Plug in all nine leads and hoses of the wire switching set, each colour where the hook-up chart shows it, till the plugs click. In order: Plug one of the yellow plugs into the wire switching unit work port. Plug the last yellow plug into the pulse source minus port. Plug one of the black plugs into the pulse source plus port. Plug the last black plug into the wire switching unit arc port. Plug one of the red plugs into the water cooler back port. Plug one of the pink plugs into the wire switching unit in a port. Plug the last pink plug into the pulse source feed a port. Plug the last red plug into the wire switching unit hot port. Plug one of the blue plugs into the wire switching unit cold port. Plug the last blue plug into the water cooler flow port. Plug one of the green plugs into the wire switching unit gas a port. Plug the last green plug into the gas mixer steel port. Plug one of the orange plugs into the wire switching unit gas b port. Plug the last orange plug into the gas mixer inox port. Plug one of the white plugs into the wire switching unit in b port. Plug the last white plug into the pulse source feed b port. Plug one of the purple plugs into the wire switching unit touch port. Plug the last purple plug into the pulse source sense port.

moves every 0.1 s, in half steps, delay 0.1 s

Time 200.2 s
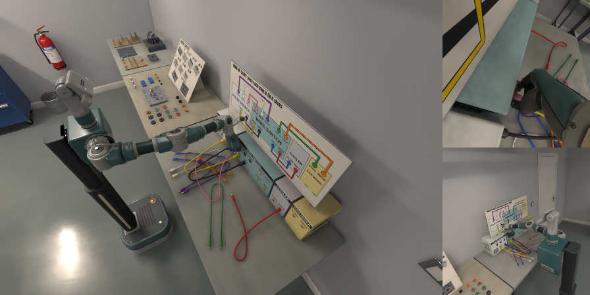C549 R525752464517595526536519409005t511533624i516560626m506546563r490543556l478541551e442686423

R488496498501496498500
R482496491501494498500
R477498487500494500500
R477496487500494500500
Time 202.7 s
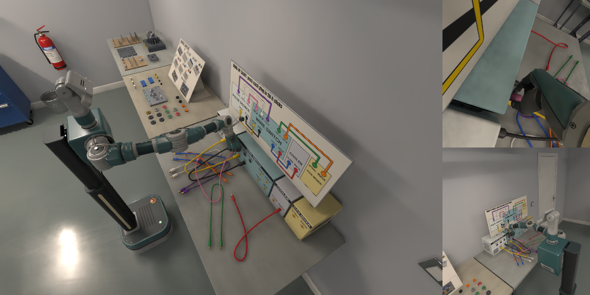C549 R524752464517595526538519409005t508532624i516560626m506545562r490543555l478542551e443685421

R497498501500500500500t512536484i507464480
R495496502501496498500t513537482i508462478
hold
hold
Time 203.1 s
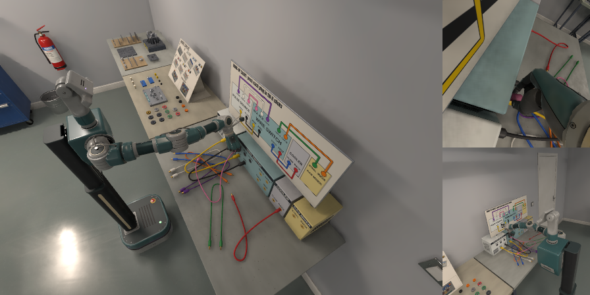C549 R524752464516595527539519410004t508533624i516560626m506545562r490543555l478542551e443686421

hold
hold
R489494500501498498500t514538481i508460476
R482494496501496498500t514540480i508459475
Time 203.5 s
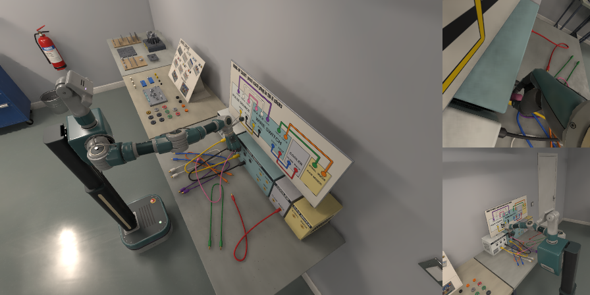C549 R524752464516595527539519410004t508534624i516560626m506545562r490543555l478542551e443685421

R479496492501496498500t514540479
R482498491t512534485i506465481
R487498495t512527490i505471487m500501499r500501499l500500499
Rt511520493i503478491
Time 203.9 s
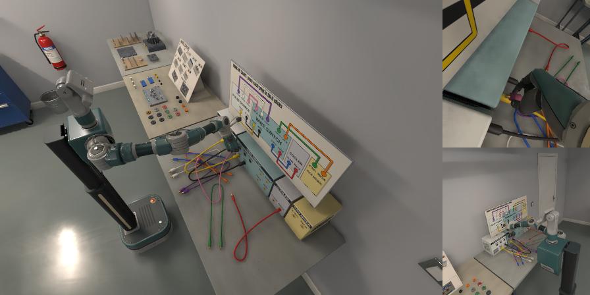C549 R521752463517595528541519411004t510533624i517560626m506545562r490543555l478542551e445682415

R499498502t509521493
R501498503t504522492l500500501
R501498503
R499498502
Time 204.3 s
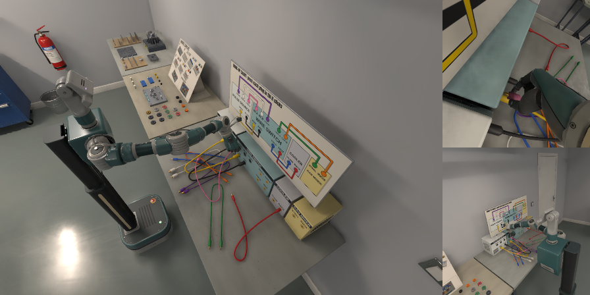C549 R521751463517595528541519411006t515532625i520560626m506546561r490544555l478542550e445682415

Rt504521493i499477490m500499501r500499501
hold
hold
hold
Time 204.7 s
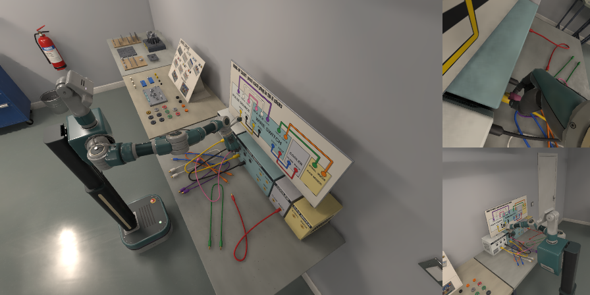C549 R522752463517595528541519411006t514531625i516560626m506545562r490543556l477542551e445683415

hold
R496498499
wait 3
R497500501
R499504502
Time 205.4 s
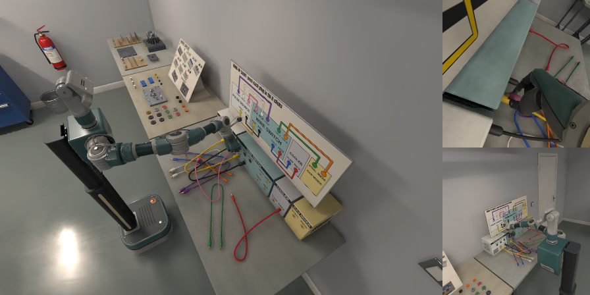C549 R522752463517595528541519411006t514531625i516560626m506545562r490543556l477542551e445683415

R500506504
R502502505
R504498506
R506494507500502500500
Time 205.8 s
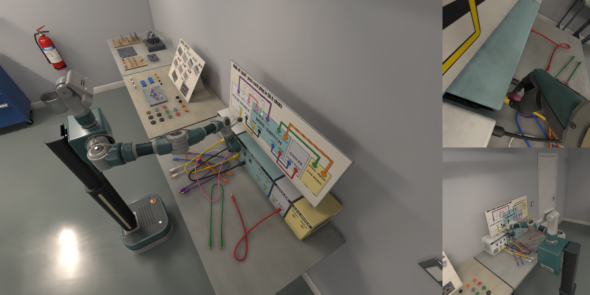C549 R523753464517595528541519411006t514531625i516560626m506545562r490543556l477542551e444684417

R504492506499506502500t503522493
R502492505t504523492i504476490
R500496504500502500500t505528489i505472487
Rt506532487i506468484
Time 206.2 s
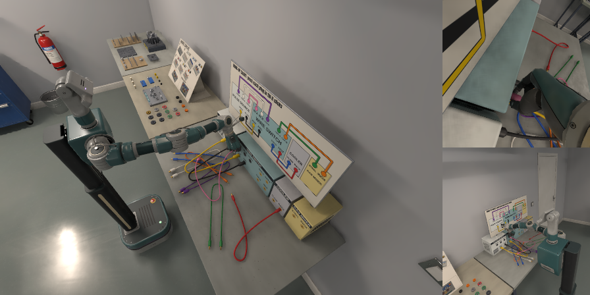C549 R524752464516595527539519410006t512532625i516560626m506545562r490543556l477542551e443686422

Rt507535484i507465481
Rt508538482i508462478
R494496500t509542479i509459475
R486496497501498498500
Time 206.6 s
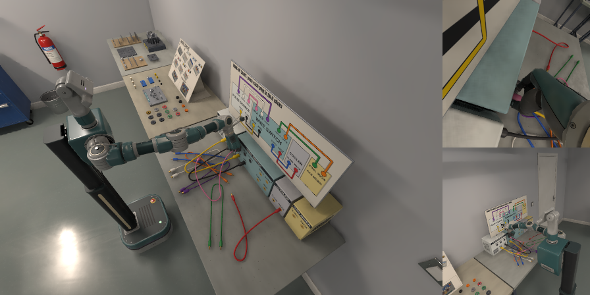C549 R524752464516595527538519410005t512532624i516560626m506545562r490543556l477542551e443686422

R479498492501496496500t508541479
R474498488501496498500
R476496489501496498500t506539480i508460476
R486498493t506532486i507466482m500501500r499501499l501500499
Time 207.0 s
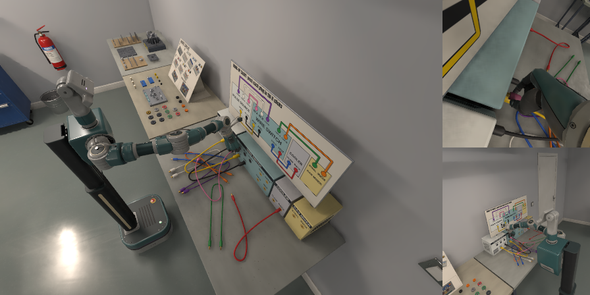C549 R522752464517594528540519411005t513533625i516560626m506545562r490543556l477542551e445683415

R494500498t505525491i505473488m500501499
R501500503t505520493i504477491
R502500505
R500498504t504521493m500500501
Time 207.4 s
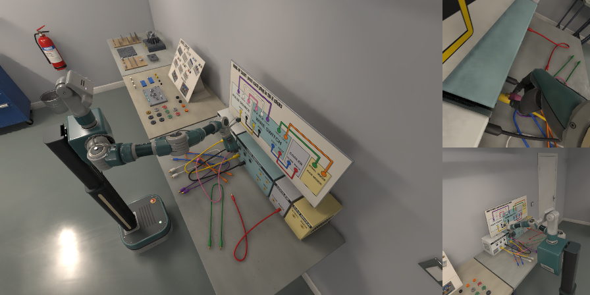C549 R521752463517594528541519411006t513532625i517560626m506546562r490544555l478542550e445682413

hold
R498498499t508520493r500500501l500500501
hold
Rt511520493
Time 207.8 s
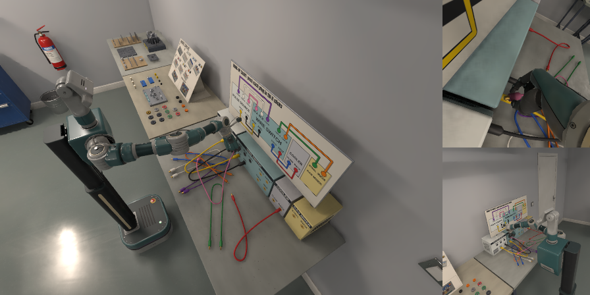C549 R521752463517594528541519411003t509533624i524558626m506546562r490544555l478542550e445683415

hold
R494498493t512520494i496478490
R487494478
R486492456
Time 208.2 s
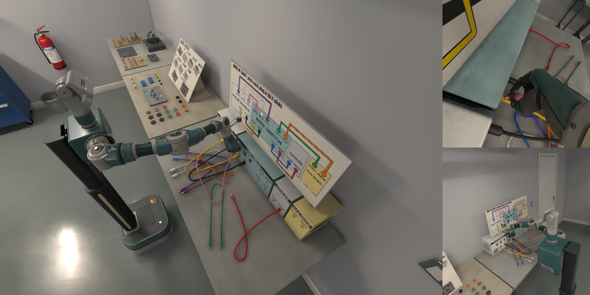C549 R521752463517594528541519411005t511532624i521559626m506546562r490544556l477542551e445683414

R493490440t506524492i504480492
R502494432498500499500t501524492
R511496431497498497500
R518498434495498496500
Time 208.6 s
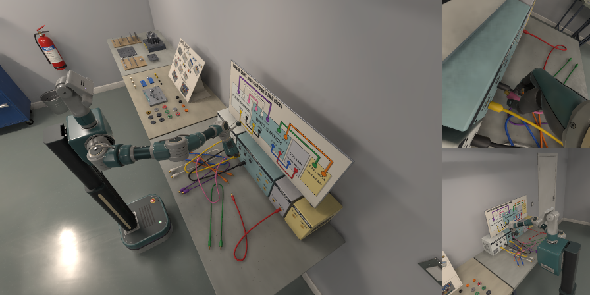C549 R520751451518594528541518411007t519530625i517559626m506546562r490544556l477542551e446679402

R521500433495500496500t500523492i502479491
R523504434494500493500
R522512436495498492500
R520522441493498491500
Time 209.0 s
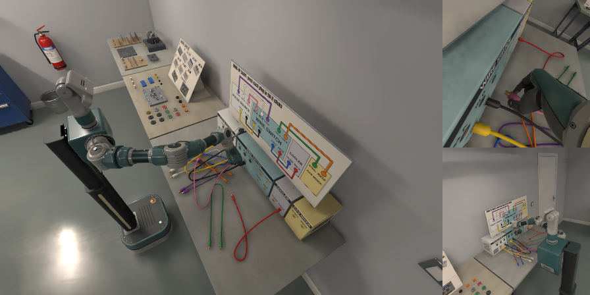C549 R525752437521595525543514411007t517531625i516560626m506546562r490544556l477542551e446679392

R516536446493498491500t500523492
R512548456493500491500
R509556465495500492500
R503564474496500494500
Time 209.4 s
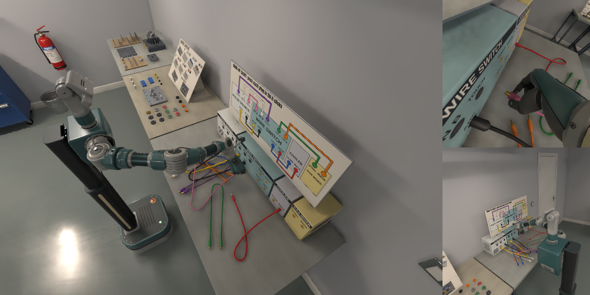C549 R530759425526594520545507411006t516531625i516560626m506546562r490544556l477542551e446682387

R501568481
R499564491t500522492i504478491
R499550497
R498534499
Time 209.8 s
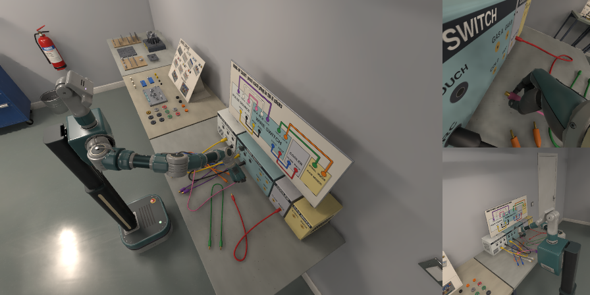C549 R531773420528594518545504411006t515531625i516560626m506546562r490544556l477542551e446690389

R496518500
hold
hold
Rt502514496i502486495
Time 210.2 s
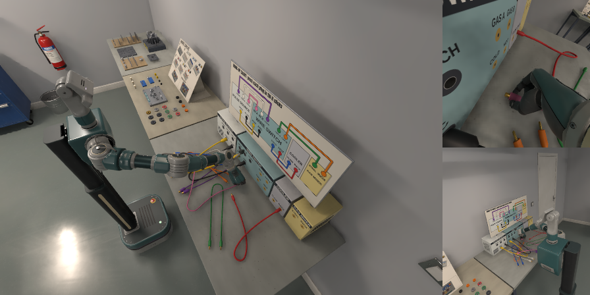C549 R531779420528594519545504411006t513531625i516560626m506546562r490544556l477542551e446694390

Rt500502499i500498499
Rt500499500i500501500
Rt500499500i500501500
Rt500499500i500502500
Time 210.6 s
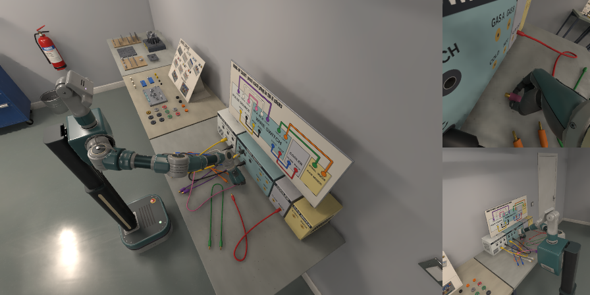C549 R531779420528594518545504411009t512529625i515561626m506546562r490544556l477542551e446694390

Rt500498500
Rt501494499i499507499m500499503r500498502l501499502
Rt502492499i500510499r500499503l500499502
Rt502494500i500508500m500499507r500498507l501498505
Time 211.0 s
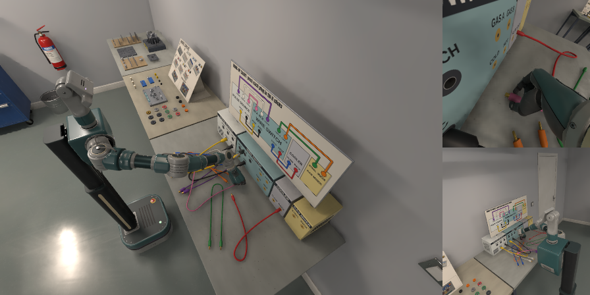C549 R531778420528594518545504411013t513527625i515564626m506545563r490543556l478542551e446694390

Rt501498500m500497506r500500504l500499503
Rt501500500m500499507r500500502l501498505
Rm500500505r500500502
Rl501499503
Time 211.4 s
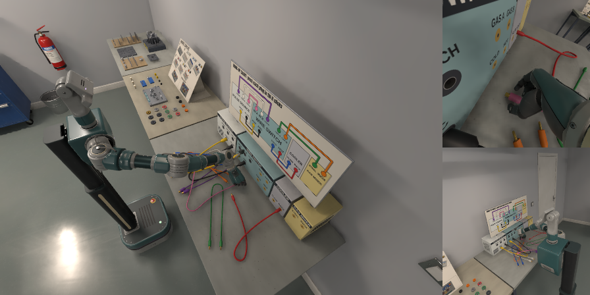C549 R531778420528594519545504411021t514521624i515572626m506542571r490542562l478540556e446694390

Rr500500502
Rr500500502
hold
R496490499r500499501
R494468498r500499501
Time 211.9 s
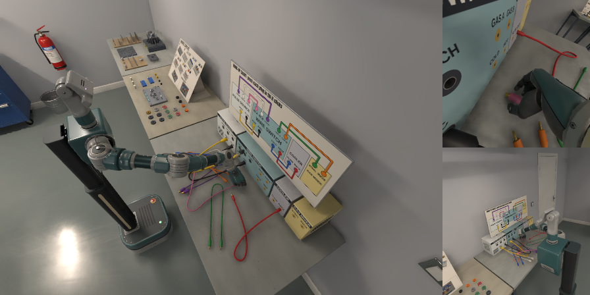C549 R531778420528594518545504411021t515522624i515572626m506543574r490541565l479539559e446694390

R493444497
R490432498e498472471
R490440498
R494466498
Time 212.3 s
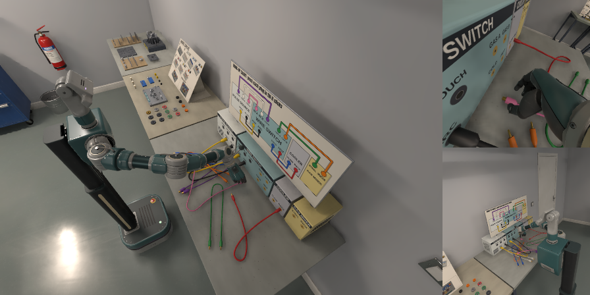C549 R530767420529594519545504411021t515522624i515572626m506543574r490540566l479539559e446688386

hold
hold
hold
hold
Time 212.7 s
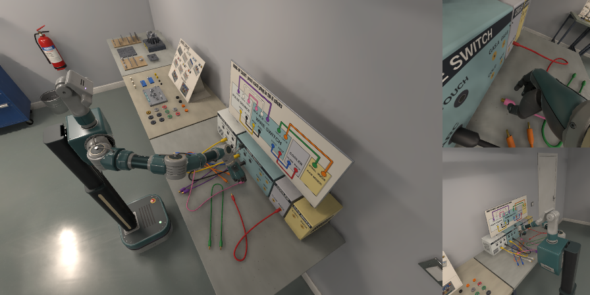C549 R530765420528594518545504411021t515522624i515572626m506543574r490540566l479539559e446686384

R496482500500498496500
R497470501502498490500
R497472501503498480500
R497490501505498470500
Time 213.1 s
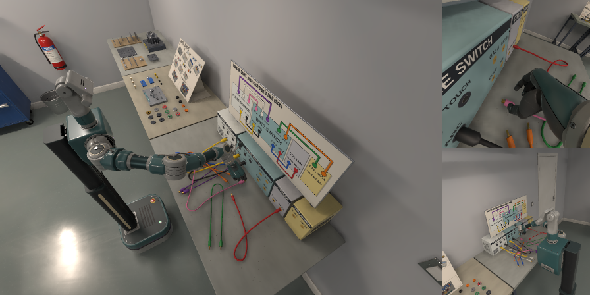C549 R530761420533592520546502411021t515522624i515572626m506543574r490540566l479539559e446684382

R495524502507496470500
R495552502504496478500
R495556502502498488500
R497540503
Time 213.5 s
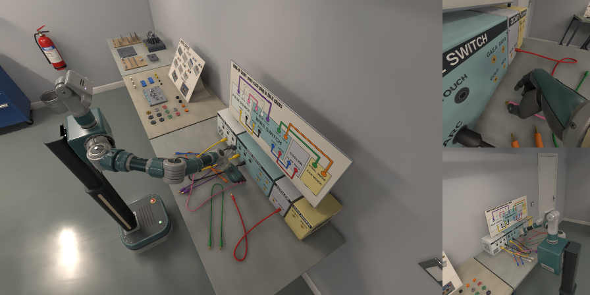C549 R530767420548584523548497412021t515522624i515572626m506543574r490540566l479539559e445687379

R496520500501500498500
R496506499
hold
hold
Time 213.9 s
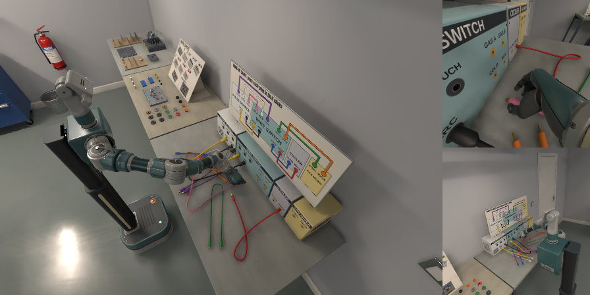C549 R530772420550583524548496412021t515522624i515572626m506543574r490540566l479539559e445691380

R497498501
hold
R497500503t500502500i500496500
R494506504500504500500t500503500i500495499
R492514505500508500500t501512498i501487497m500500498r500500498l500500499
R492522504t500501500i500498500m499500500r500500501l501500500
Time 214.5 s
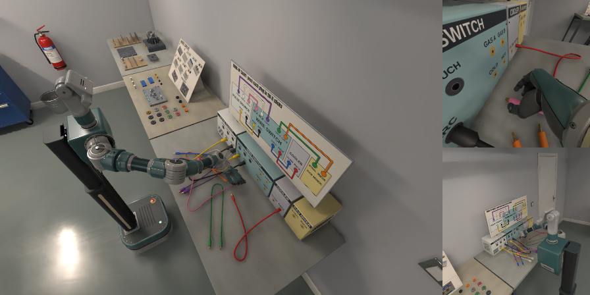C549 R530772420550584523547497412018t515523624i515569626m506543574r490540566l479539559e445691381

R495528502t501507499i501493499m500500499r500500499l500500499
R496528499t500496501i499506501m500500501r500500501l500500501
R496522499t500497501
R496512500
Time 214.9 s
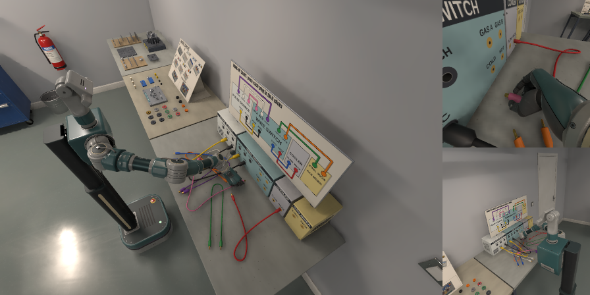C549 R530778421550584522545497411009t516529624i516563624m506543573r490540565l478539559e445695384

hold
hold
hold
R497502501t499499500
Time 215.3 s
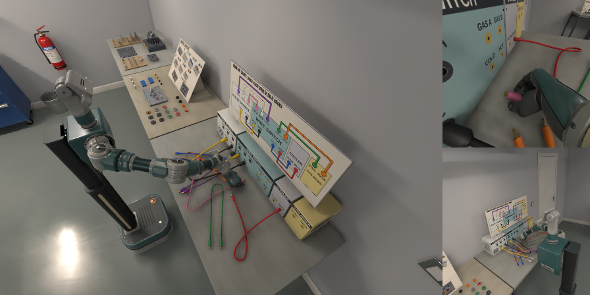C549 R530780421550584522545497411015t515526624i515569625m506543574r490540566l478539560e445696384

R497506501
Rt499498500
hold
hold
Rt499503500i500496500
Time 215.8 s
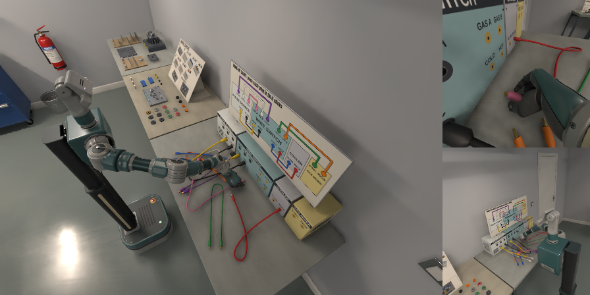C549 R530780421550583522545497411015t516526624i515569625m506543574r490540566l478539560e445696384

hold
Rt499504500i500496500
Rt499504500i500496500
Ri500496500
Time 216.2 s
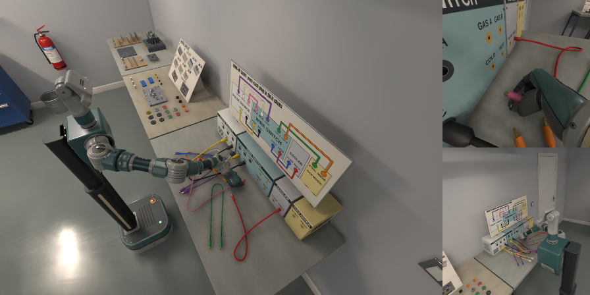C549 R530780421550583523545497411011t516528624i515565625m506543574r490540566l478539560e445696384

Rt498504500i500496500
Rt498504500i500495500
Rt499507498i501493498
Rt501522492i504479491m500500498r500500498l501501498
